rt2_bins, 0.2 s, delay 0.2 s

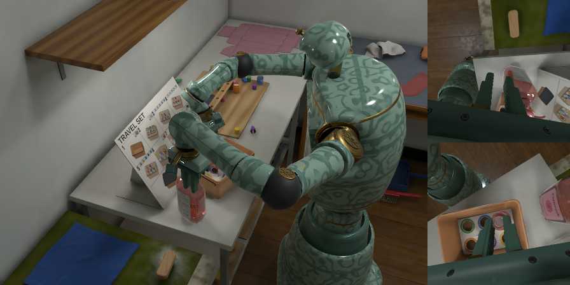R 455 96 959, -36 24 -90, 54 84 2, 16. L 496 341 1036, -1 1 -100, 86 -52 -1, 18. Base. Camera 297 1194 1898, 12 -77 -63, -99 -14 -2

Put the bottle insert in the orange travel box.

0 128 129 108 129 127 128 255 128 128 128 128 128 128 213 128 128 128
